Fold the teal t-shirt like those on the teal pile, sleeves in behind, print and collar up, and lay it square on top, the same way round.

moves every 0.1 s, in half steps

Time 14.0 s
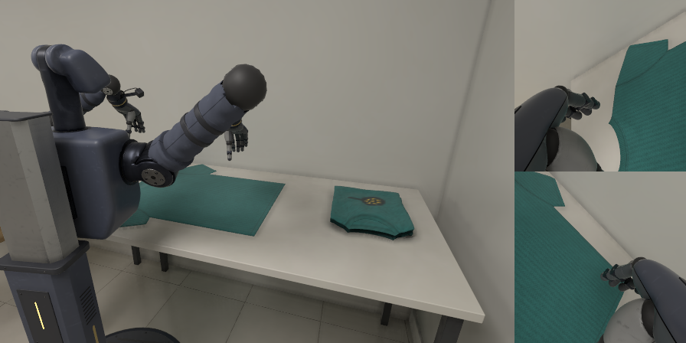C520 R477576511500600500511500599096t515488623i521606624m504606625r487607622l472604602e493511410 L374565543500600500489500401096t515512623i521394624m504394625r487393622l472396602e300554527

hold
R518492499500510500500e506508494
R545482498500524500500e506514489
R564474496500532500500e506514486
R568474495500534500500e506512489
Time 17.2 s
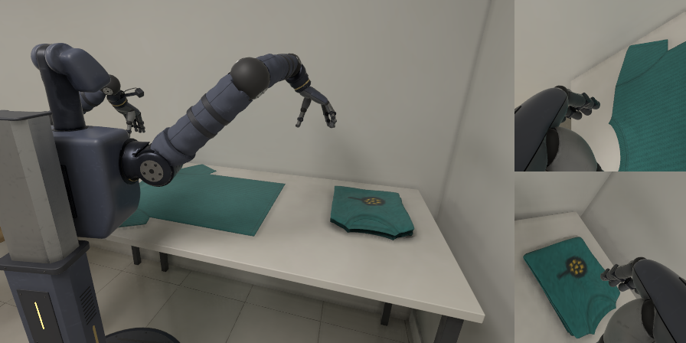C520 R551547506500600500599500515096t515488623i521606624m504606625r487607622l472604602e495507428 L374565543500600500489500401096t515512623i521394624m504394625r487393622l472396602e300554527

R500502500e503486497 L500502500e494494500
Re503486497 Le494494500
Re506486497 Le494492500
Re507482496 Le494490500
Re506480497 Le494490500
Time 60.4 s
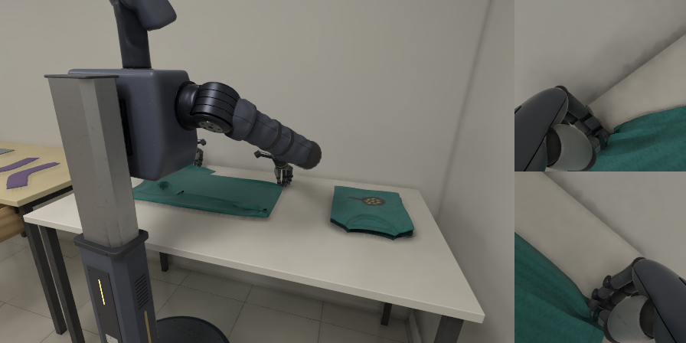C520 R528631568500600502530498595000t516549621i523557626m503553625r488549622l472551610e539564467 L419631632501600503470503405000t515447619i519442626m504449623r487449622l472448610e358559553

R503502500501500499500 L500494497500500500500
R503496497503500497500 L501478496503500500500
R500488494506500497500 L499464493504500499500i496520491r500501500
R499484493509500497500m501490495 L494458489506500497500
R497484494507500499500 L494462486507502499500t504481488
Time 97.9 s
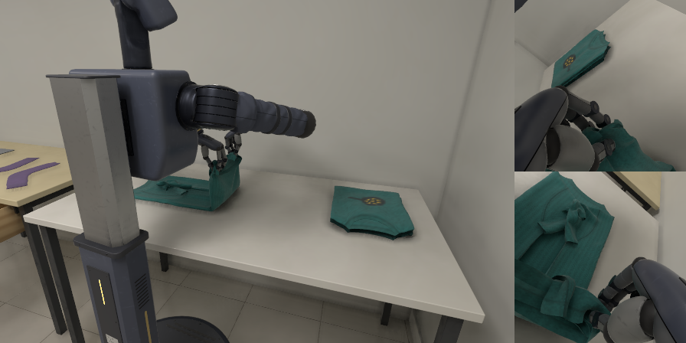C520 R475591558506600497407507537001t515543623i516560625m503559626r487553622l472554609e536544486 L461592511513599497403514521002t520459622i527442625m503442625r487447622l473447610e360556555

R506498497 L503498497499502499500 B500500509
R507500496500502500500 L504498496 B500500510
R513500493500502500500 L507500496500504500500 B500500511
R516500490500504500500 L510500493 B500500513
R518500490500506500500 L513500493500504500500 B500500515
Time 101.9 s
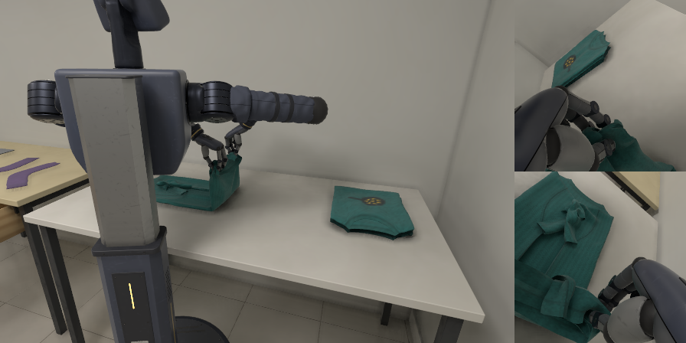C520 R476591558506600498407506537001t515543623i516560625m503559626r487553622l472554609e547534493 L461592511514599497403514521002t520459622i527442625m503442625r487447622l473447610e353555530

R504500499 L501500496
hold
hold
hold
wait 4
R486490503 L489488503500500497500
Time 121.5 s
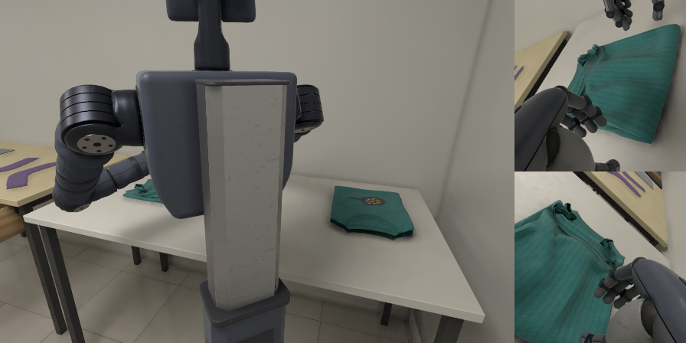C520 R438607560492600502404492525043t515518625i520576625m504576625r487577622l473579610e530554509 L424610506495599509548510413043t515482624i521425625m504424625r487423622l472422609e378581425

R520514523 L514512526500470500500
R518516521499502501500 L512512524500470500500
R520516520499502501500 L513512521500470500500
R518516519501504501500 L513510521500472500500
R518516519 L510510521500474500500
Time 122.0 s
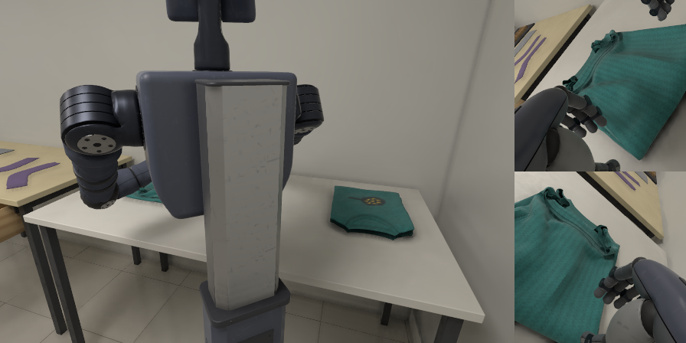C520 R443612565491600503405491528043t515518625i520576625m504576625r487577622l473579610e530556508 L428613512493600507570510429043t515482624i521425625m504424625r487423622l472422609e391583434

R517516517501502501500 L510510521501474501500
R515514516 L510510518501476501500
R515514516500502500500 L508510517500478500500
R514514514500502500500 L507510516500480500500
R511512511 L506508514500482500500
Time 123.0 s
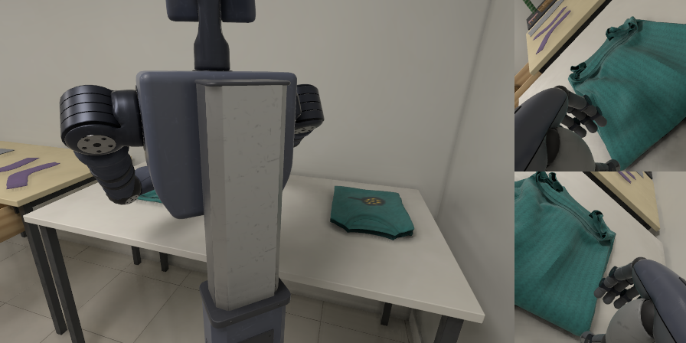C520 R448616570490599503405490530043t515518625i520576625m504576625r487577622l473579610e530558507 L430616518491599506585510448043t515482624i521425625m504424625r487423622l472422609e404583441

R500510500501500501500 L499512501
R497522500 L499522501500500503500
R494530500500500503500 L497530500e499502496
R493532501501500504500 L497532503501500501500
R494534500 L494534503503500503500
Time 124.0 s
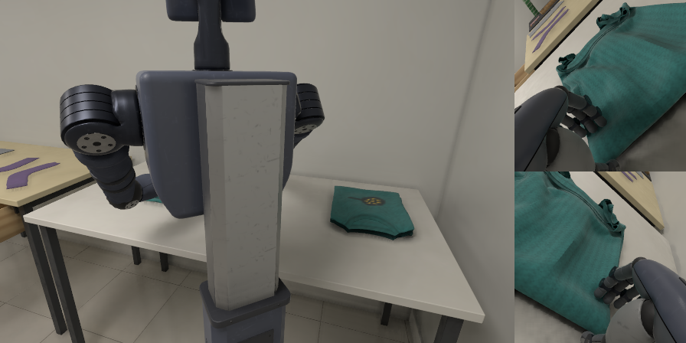C520 R446629571487599504406486530043t515518625i520576625m504576625r487577622l473579610e523564504 L429629519488599507584514448043t515482624i521425625m504424625r487423622l472422609e406586438

hold
hold
L500502500
R500502500 L500506500
L500510500
L499512501
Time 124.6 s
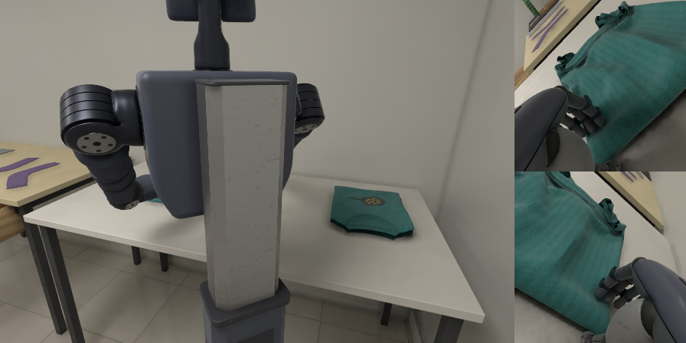C520 R446629571487599505406486530043t515518625i520576625m504576625r487577622l473579610e523565504 L429631519488599507584514448042t515482624i521425625m504425625r487424622l472422609e406586438

R500502500 L497512500
L497512500
R499504501 L497514500m500499500
hold
R499504501
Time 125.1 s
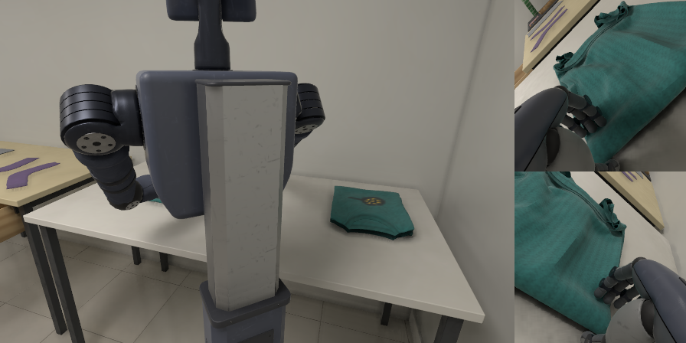C520 R446629570487599505406486530043t515518625i520576625m504576625r487577622l473579610e523565504 L429631519488599508584514448042t514482624i521424625m504424625r487424622l472422609e406586438

R499504501
R499504501
R497504503 L497512500t502501501i501500500
Lm500499501
R500504503i501500500
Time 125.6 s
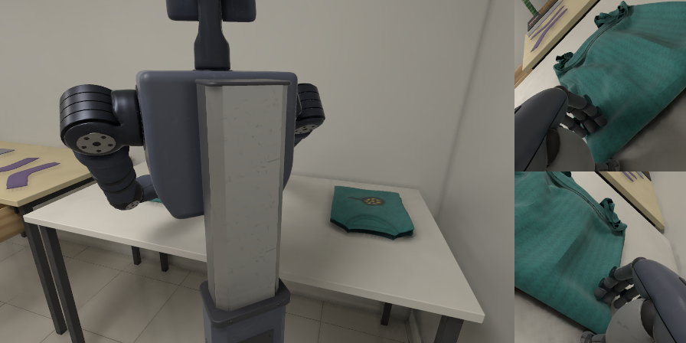C520 R446630570487599505406486530043t515518625i521576625m504576625r487577622l473579610e522565504 L429631519488599508584514448042t514481625i521424625m504424625r487424622l472422609e406586438

R500504503
R499506501 Lt502502500
hold
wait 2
R500504503 Li499500500
R500506503 L497514500t503502500
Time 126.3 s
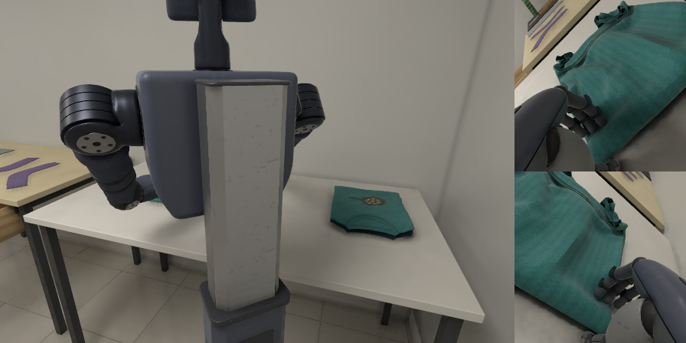C520 R446631570487599505406486530043t515518625i521576625m504576625r487577622l473579610e522565504 L429631519488599508584514448043t514482624i521424625m504424625r487424622l472422609e406586438

R499506501
R499508501 Lt503502501
Rt501500500
R499510501
L496516501
Ri499500500
Rt501503500i500499500m500499500r500494500l500494500 Lt501499500i500501500m500501500r500506500l500506500
R497512503t501509499i500496500m500498500 L496514501t501493499i500504499m500502499
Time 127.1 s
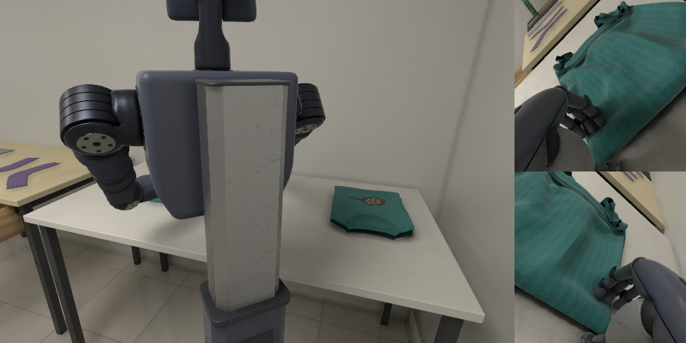C520 R446631570487599505406486530043t514517625i521575625m504576625r487575622l473577610e521565504 L429631519488599508584514448042t514481624i521424625m504425625r487425622l472424609e406586438

R496510504t502517497i500492499m500496499r500495500 L493514501t502485497i500508499m500504499
R494510503t502526493i500487497m500493498r500497500l500498500 L491514503t502475494i500512498m500507499
R496508501t503532487i499480495m500489497r500497500l500497500 L491510503t502478494i500513498m500507499r500502500l501502500
R499508501500500500500t502521492i499485496r500496500l500496500 L496512501t502476491i500517496m500509499r500504500l501504500
R499508501t501510497i500488497m500493499r500495500l500495500 L496512501t501484494m500508499r500505500l500505500
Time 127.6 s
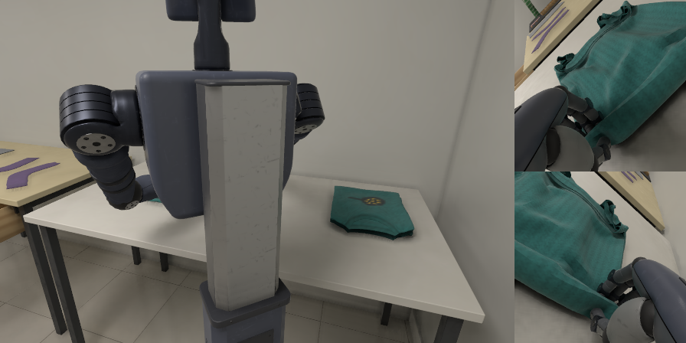C520 R444631571486599505406485530006t517545618i520565624m504566623r487567622l472569610e519565504 L427631520487599508584515448006t518455618i521435624m504433624r487432622l473431609e406586438

Rt500506499i500490498m500495500r500495500l500495500 L497514500t500492497m500507499r500505500l500505500
R497508503m500494500r500496500l500496500 L497514500t500494498i499511498r500505500l500505500
R497510503t500505499r500497500l500496500 L496514501t500496499i499510498
R497510503t501508498i500489498m500494499r500497500 L496516501t500492497i500512497m500507499r500503500l500503500
R497508503l500498500 L494516500i500511497r500503500
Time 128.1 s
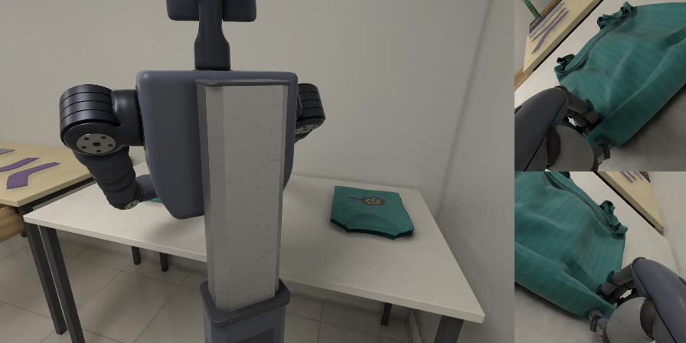C520 R443631571486599505406485530005t517543620i521562625m504564625r487561622l472563610e518565503 L427631520487599509584515448005t517456619i521437624m504436624r487438622l472437609e406586438

R496510504t501516493i500486495m500492497r500498500l500498500 L493516501t501485493i500514495m501508498l500502500
R496510504t501515493i499486495r500497500l500497500 L493516501
R494510503t502520490i499483494m501490497 L493516501t502481491i499517495m500508498r500502500
R494510503t502521490 L491514503t502480490i499517494m500508497l500501500
R494510503t502522489i500481493 L491516503t502479490i499518494m500509497
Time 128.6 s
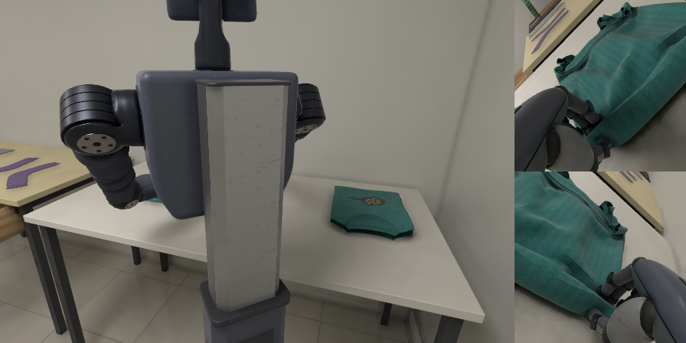C520 R442631571486599505406485530004t517543620i521562625m504562625r487558622l472560610e516564503 L426631521487599508584515448003t517456620i521438625m504438624r487440622l472439609e405585438

R494510503t502523488i499480492m500490496r500498500l500499500 L491516503t502478489i500519493m501509497r501502500l500502500
R494510503t502524488m500489496l500498500 L491516503
R494510506 L490516504t502478489m500510497r500503499l500502500
R496510504 L491516503
R497510503i501479492m501489495r500499499 Lt501477488i498520492
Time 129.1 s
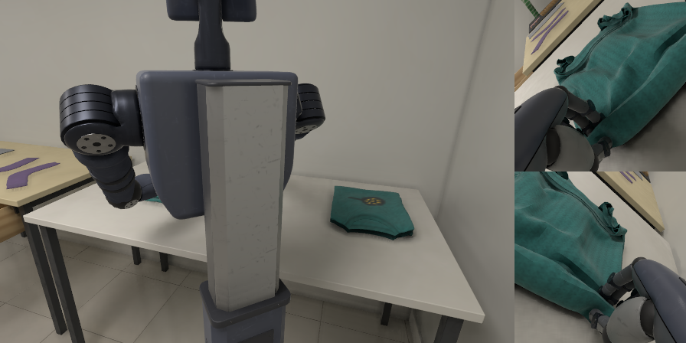C520 R441630572486599505406485530003t517544620i519563625m504562625r487557622l472558610e514564503 L425631521488599508584515448002t518456620i522438625m504439625r487442622l472441609e405585438

Rt503524487i501478492 Lm501510496
Rl500499500
Rr500499500
Rt502525487m500488495 L494518500
Rr500498500
Ri499478491
hold
Rl500499500
hold
R499510501 L494516500
R499500501e493490499 L494506500e500492497
R499488501e493478499 L494494500e500478497
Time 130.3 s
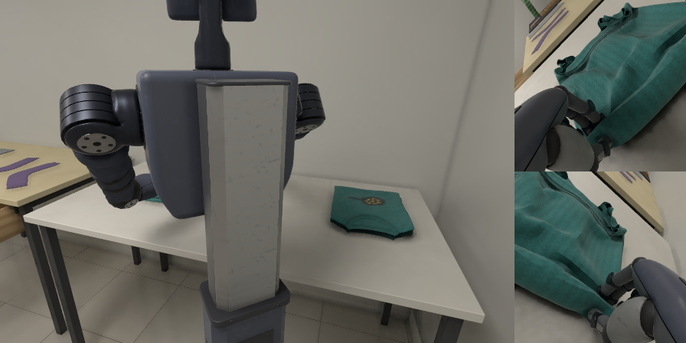C520 R441630572486599505406485530003t517544621i521562626m504561625r487556622l472556610e514563503 L425631521488599508584515448002t518455620i522438625m505439625r487443621l472442609e405584438

R497472500i499477491e496464499 L494478500l500501500e501466499
R499456499e501456501 L499458499t501477488m500511496r500502500e500458500
R501442499e508452503 L501444499e499454501
R501444499t503526486m500488495r500499500e507454501 L501444499i498521492e499454501
R500452500e500456500 L500454500t501476487e499456501
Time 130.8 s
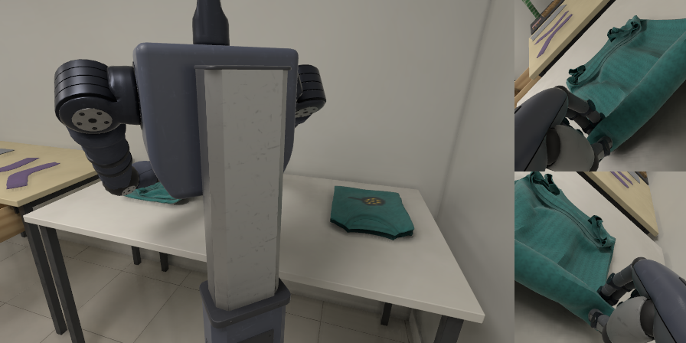C520 R441618572487599505406486530003t517544621i519563626m504560625r487555622l472556610e515552504 L424620521488599507584514448002t518455620i523438625m504439626r487443622l472442609e405574438

R500460500e497456500 L499460501m500512495r501502500l500501500e500456500
R500458500e500456500 L499456501t501475487i497521492e500456500
R500454500i501476491r500499500e500456500 L501454499e500456500
R501454499e500456500 L501456499r500502499e500458500
R501456499t502527486m501488495l501499500e500456500 L501458499t501474486i496522491m501512495r500503499l500501500e500456500
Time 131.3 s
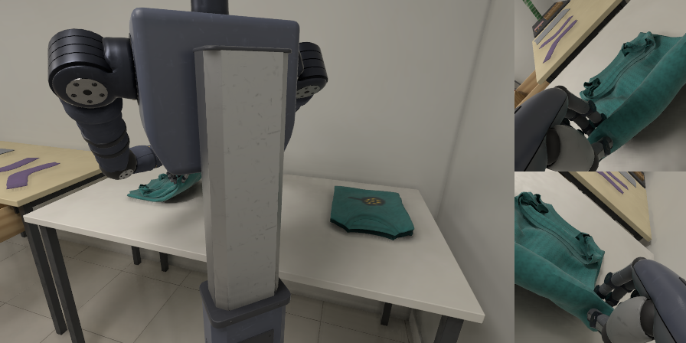C520 R441606572487599505406486530003t519543621i525562626m504560626r487554622l472556610e515540504 L424608521488599507584514448002t518455621i524438626m504439626r487444622l472443609e405562438

R500458500e499456501 L500458500e500456500
R500458500t500528485m501487495r500499500e497456500 L500458500i498523491e500458500
R500456500i494477490r500498500l500499500e497456500 L500456500m501512495e500458500
R501458499t500529484e497458500 L500458500e500458500
R501464499i497476490e493458499 L500464500i499524490m500513494l501501500e501458499
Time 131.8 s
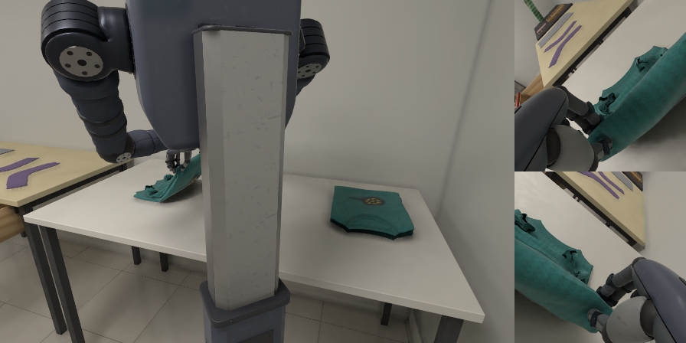C520 R441595572487599505406486530002t517544622i518562626m504559626r487552622l473555610e515528504 L424596522488599507584514448002t518456621i521438626m504440626r487445622l472444609e405550438

R501476499e489466497 L501476499t502473485m500513494e501466499
R499490499i499475490l500499500 L501490499
Rt500529484m500486493
Rt500530484r501499499 Lr500501500
hold
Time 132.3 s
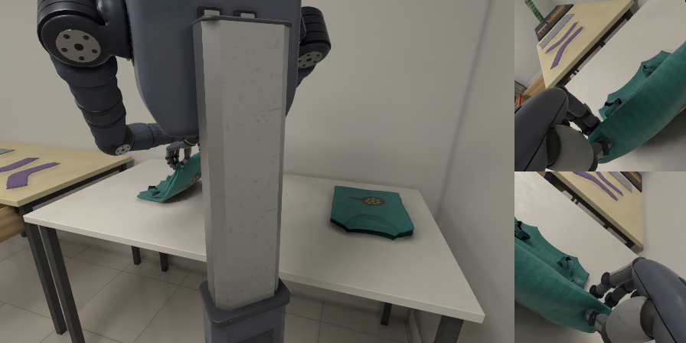C520 R441592572487599505406486530002t520542622i528559626m503560627r487553622l473554610e514524503 L424593521488599507584514448002t516456621i515438626m503440626r487446622l473445609e405546438

Rr500498499
Rt500531483
Rl500499500
R500498500
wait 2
R500492500 L499492499
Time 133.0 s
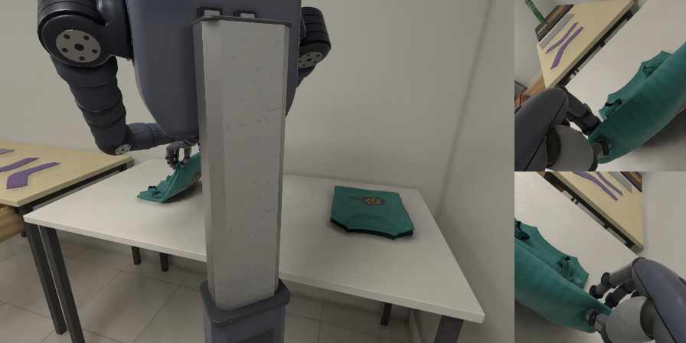C520 R441592572487599505406486530002t520542622i529559626m503560627r487552622l472553610e514524503 L424593522488599507584514448002t516456621i516438626m503440626r487446622l473445609e405545438

R499484499500498503500 L499484499501500501500
R497478500 L499476499503502503500
R496476499501500504500 L499474499
R497472500 L499472499500502503500
R499472499500500503500 L499472499501502504500
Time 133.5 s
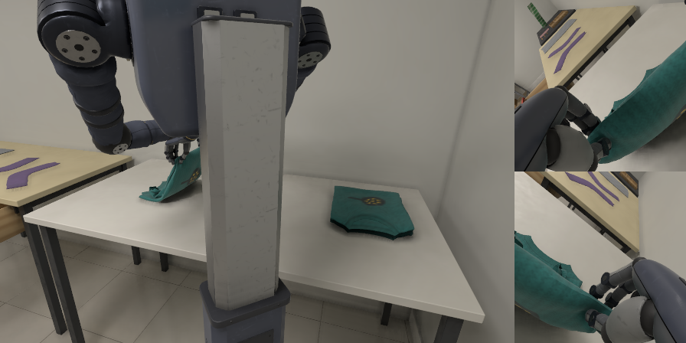C520 R440587572484599505406484530002t520542622i529559626m503560627r487552622l472553610e518524504 L424588521486599508583516447002t516456621i516438626m503440626r487446622l473445609e403545438

R497468500501500504500 L500468500503502503500
R497468500501500504500 L497468500503502503500
R496468499501500504500 L497466500501502504500
R496466499501500504500 L499464499501502504500
R499464499500500506500 L499464499503504503500
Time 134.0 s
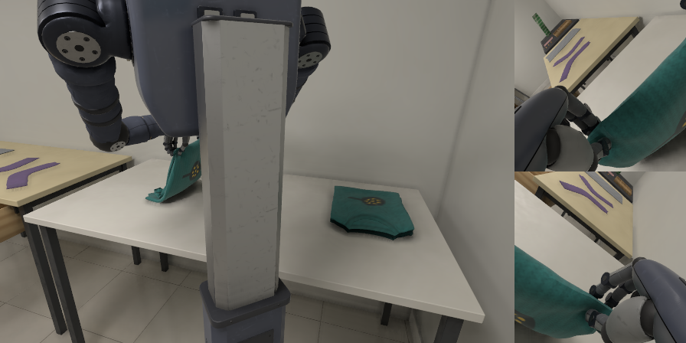C520 R439578572481598507407480529002t520542622i529559626m503560627r487552622l472553610e522522505 L423579521483598511581520445002t516456621i516438626m503440626r487446622l473445609e401543439

R499462499500498506500 L499464499504504504500
R499464499501498504500 L496462499503502506500e486486508
R499462499503500506500e521486507 L497462500501502504500
R499462499501502507500 L497462500503504503500
R501462499 L499462499504504504500
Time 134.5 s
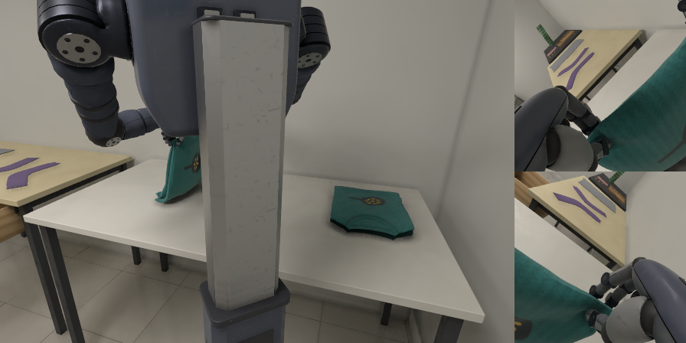C520 R439568572476597508408475529002t520542622i529559626m503560627r487552622l472553610e527519507 L423569521480597514579524443001t516455621i516438626m503440626r487446622l473445609e398540441

R500464497501500504500 L497462497503504506500
R500464497503502506500 L497462497503504506500
R500464497501502507500 L497464497504504504500
R501464499501502507500 L497464497504504504500
R500464497501500507500 L497466497504504504500
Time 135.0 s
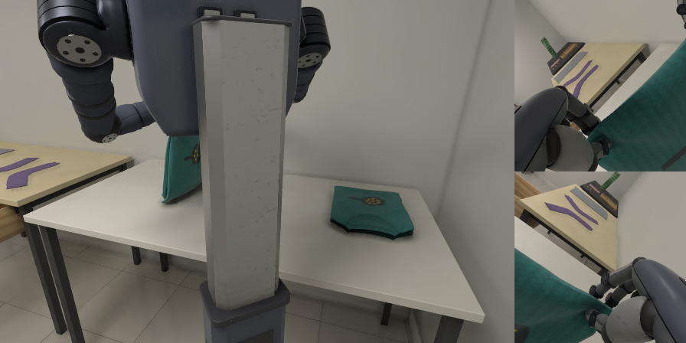C520 R439559572471595509410470530002t520542622i529559626m503560627r487552622l472553610e532517507 L422559521477595518575530441001t516455621i516438626m503440626r487446622l473445609e395538442

R500466497503500506500 L499466499504504504500
R500468497503502506500 L499468499503504506500
R500470497501502504500 L497468497503504506500e487484507
R500472497501500504500 L497470497504504504500e486484506
R500472497501500504500 L497472497503504503500
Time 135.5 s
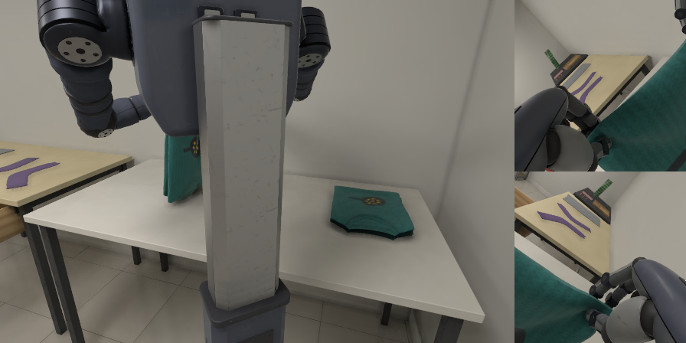C520 R438550571467594511411465530002t520542622i529559626m503560627r487552622l472553610e535516508 L421550521473594523572535440001t517455621i516438626m503440626r487446622l473445609e393534443

R500474497501502504500 L499476499503504503500
R500476497501502504500 L499478499503502503500
R500486497 L499484499
R501494499
hold
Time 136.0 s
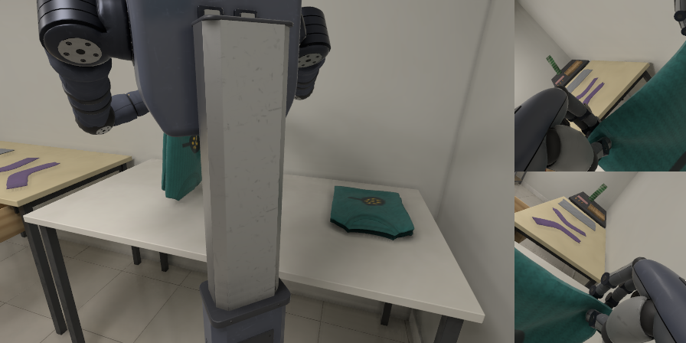C520 R438546571465593512412463531002t520542622i529559626m503560627r487552622l472553610e537515508 L421546521472593525570537439001t517455621i516438626m503440626r487447622l473445609e391533444

hold
hold
hold
hold
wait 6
R506498494501502501500 L501498496501502501500
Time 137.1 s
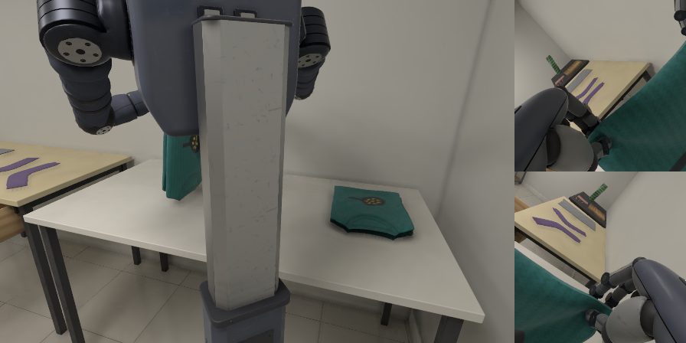C520 R439546571465593513413463531002t520542622i529559626m503560627r487552622l472553610e537515508 L421546521472593525570537439001t517455621i516438626m503440626r487447622l473445609e391533444

R514496489501504501500 L504496493501504501500
R520494486501506501500 L507496493501506501500
R520492483500508503500e535494496 L509494492501506501500
R521494482500508503500e538490496 L507494490501506501500
R521494482501508501500e538492493 L507494490501506501500
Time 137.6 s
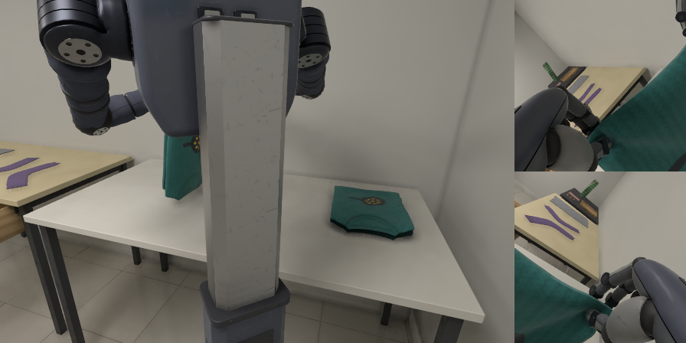C520 R444544567464592516415461536002t519542622i529559626m503560627r487552622l472553610e546514507 L422545519472592527566539436001t517455621i516438626m503440626r487447622l473445609e390533443

R521494479501508501500 L509494492501506501500
R523496478500508503500 L510494490501508501500
R526494478500508503500 L509494489501508501500
R527492479501510501500 L509494489501508501500
R527492479501510501500 L509494489501508501500
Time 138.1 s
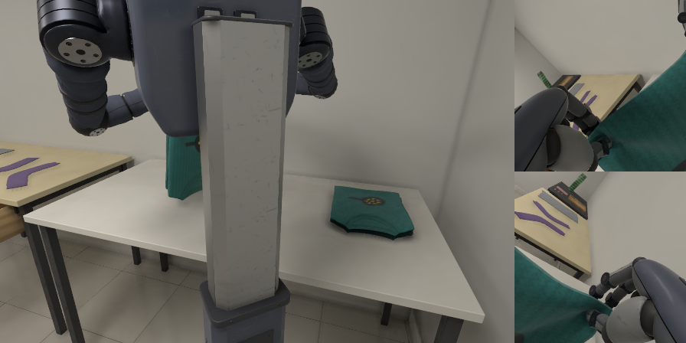C520 R450543561464591520419459543002t519542622i529559626m503560627r487552622l472553610e556513504 L425543516473591531561541432001t517455621i516438626m503440626r487447622l473445609e389533442

R527494476500510503500 L511494489501508501500r500501500
R527494476500510503500 L511494489501508501500
R527494476501510501500 L509492489501508501500
R527494476501510501500 L509492489503508500500
R527494476501510501500 L509494489503508500500
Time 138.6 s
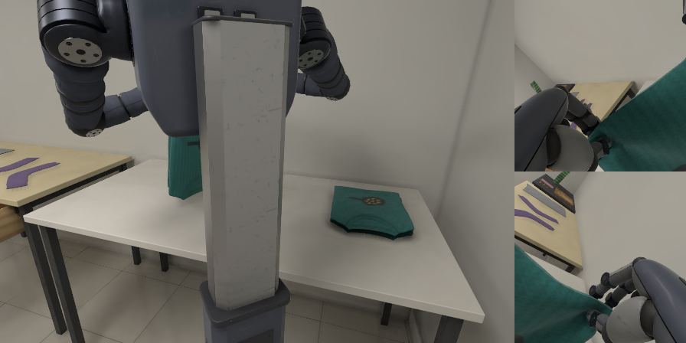C520 R458542555465590524425457550002t518542622i529559626m503560627r487552622l472553610e565514499 L428542514475591534555542428001t517455621i516438626m503440626r487447622l473445609e387534441

R527492476501510501500 L509494489503508503500
R527494476501510501500 L510492490503508503500e493492501
R527494476500510503500 L510492490501506501500
R526494478500508503500 L509494489501506501500
R524494479501508501500 L509494489501508501500
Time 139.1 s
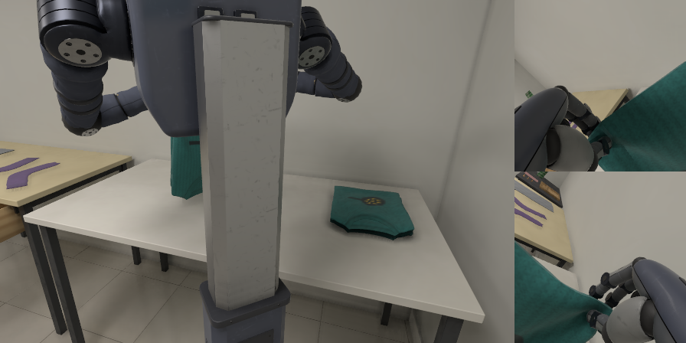C520 R464540550465590527430456556002t518543622i529559626m503560627r487552622l472553610e573515493 L430540512475590537550545426001t517455621i516438626m503440626r487447622l473445609e385533440

R524494479501510501500 L509494489501508501500
R523494480501510501500 L507494490501506501500
R521494482501508501500 L509494492501506501500
R521496482501506501500 L509494492501506501500
R520494483501506501500 L507496493501506501500
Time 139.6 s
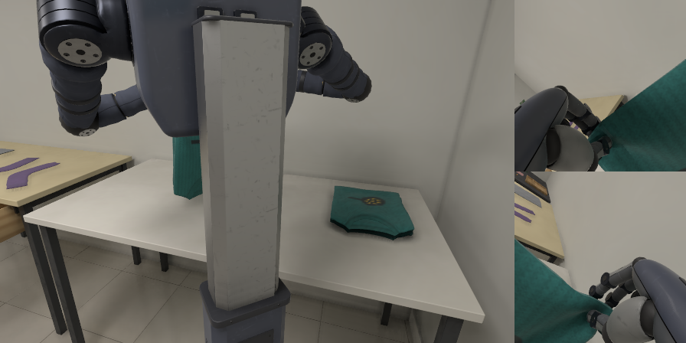C520 R471539545466589532435454561002t518543622i529559626m503560627r487552622l472553610e578514488 L432539509477589540544546423001t518455621i516438626m503441626r487447622l473445609e384533440

R519496485501508501500 L507496493501506501500
R514496486501506501500 L504496493
L501496496501502499500
hold
R500500500 L500500500
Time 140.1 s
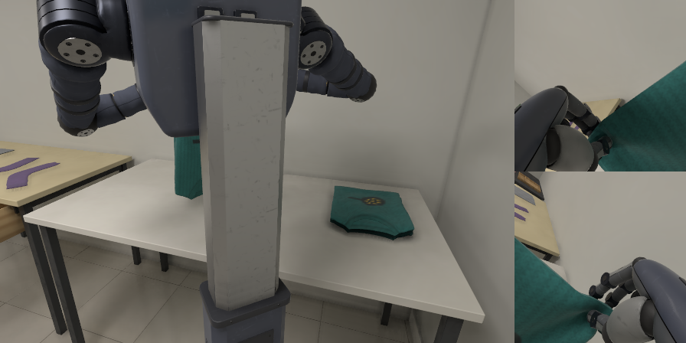C520 R474538543467588533438453563002t518543622i529559626m503560627r487552622l472553610e581514486 L433538508478588541542547422001t518455621i516438626m503441626r487447622l473445609e384533439

hold
hold
hold
hold
hold
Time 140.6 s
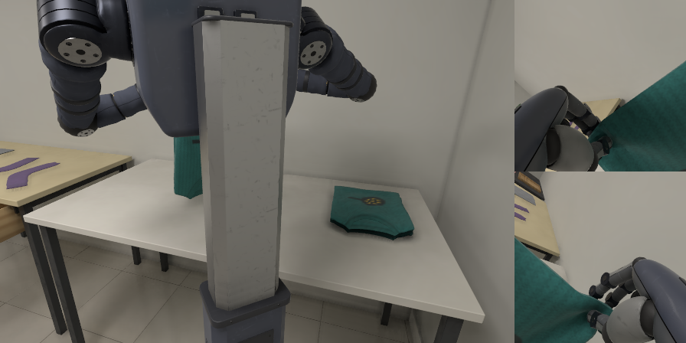C520 R474538543467588533438453563002t518543622i529559626m503560627r487552622l472553610e581514486 L433538508478588541542547422001t518455621i516438626m503441626r487447622l473445609e384533439

R500498500
hold
hold
hold
hold
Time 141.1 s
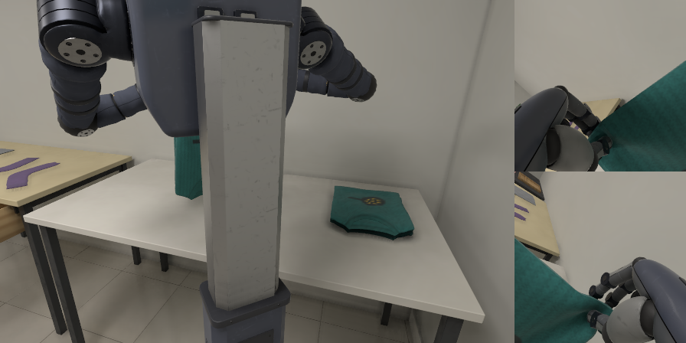C520 R474538543467588533438453563002t518543622i529559626m503560627r487552622l472553610e581514486 L433538508478588541542547422001t518455621i516438626m503441626r487447622l473445609e384533439

hold
hold
hold
hold
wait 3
Re497516494
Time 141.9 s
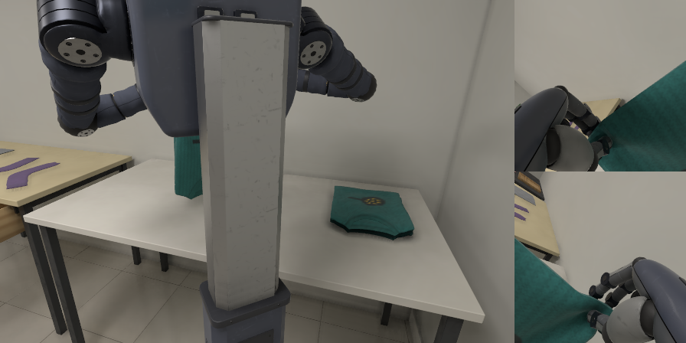C520 R474538543467588533438453563002t518543622i529559626m503560627r487552622l472553610e581514486 L433538508478588541542547422001t518455621i516438626m503441626r487447622l473445609e384533439

Re490540487
Re482556481
R499500499500502500500e478562480
Re472564477
Re466568474
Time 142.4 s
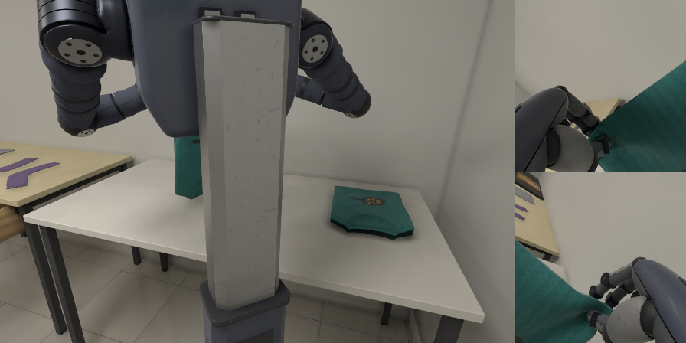C520 R473538543467588533438453563002t518543622i529559626m503560627r487552622l472553610e577528481 L433538508478588541542547422001t518455621i516438626m503441626r487447622l473445609e384533439

Re461568471
Re454570470
Re445570470
Re438568468
Re430564468
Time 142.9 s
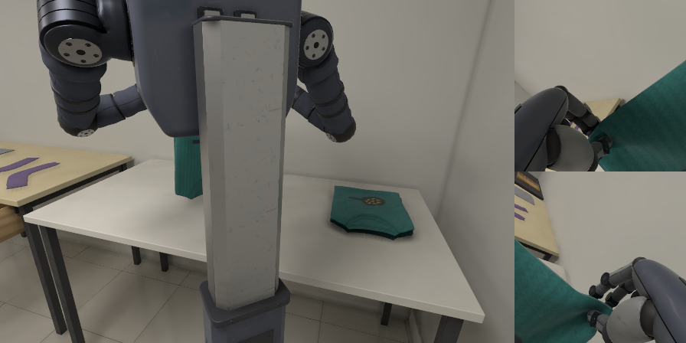C520 R474538543467588533438453563002t518543622i529559626m503560627r487552622l472553610e563546473 L433538508478588541542547422001t518455621i516438626m503441626r487447622l473445609e384533439

R500500500e423558467
Re415554468
Re418542471
Re449524482
hold
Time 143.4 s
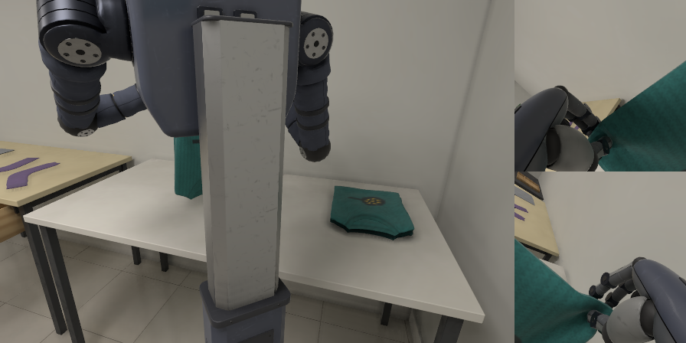C520 R474538543467588533438453563002t518543622i529559626m503560627r487552622l472553610e544558466 L433538508478588541542547422001t518455621i516438626m503441626r487447622l473445609e384533439

hold
hold
R501496499 L501496499
R500484497e499486499 L499486499e499482501
R499470499e499470499 L499470499e497466500
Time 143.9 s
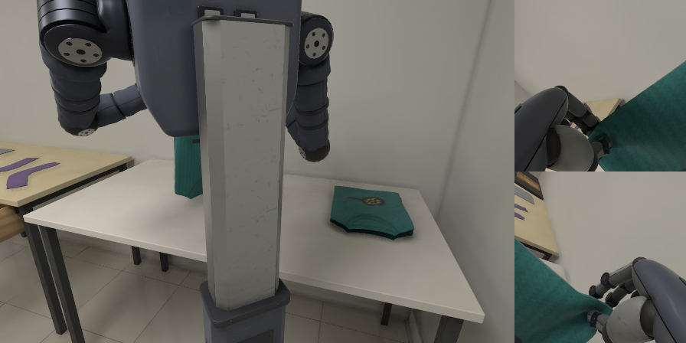C520 R474538543467588533438453563002t518543622i529559626m503560627r487552622l472553610e544557466 L433538508478588541542547422001t518455621i516438626m503441626r487447622l473445609e384532439

R500460500e499458499 L499460499e499458499
R501462499e500460500 L501462499e500460500
R501472499e500472500 L501472499e500470500
Le500488500
hold
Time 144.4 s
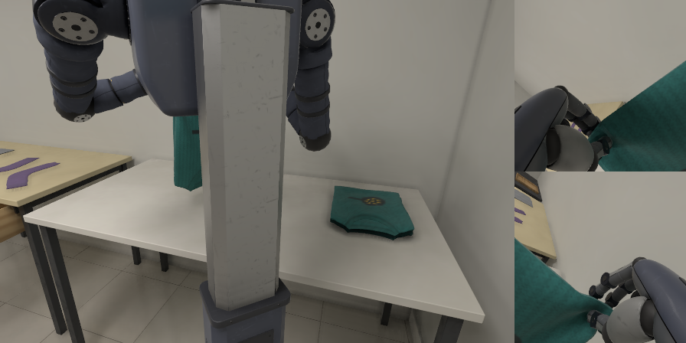C520 R474529543467588534438453563002t518543622i529559626m503560627r487552622l472553610e544549465 L433529508478588541542547422001t518455621i516438626m503441626r487447622l473445609e383523439

hold
hold
hold
B499500500
B490500500
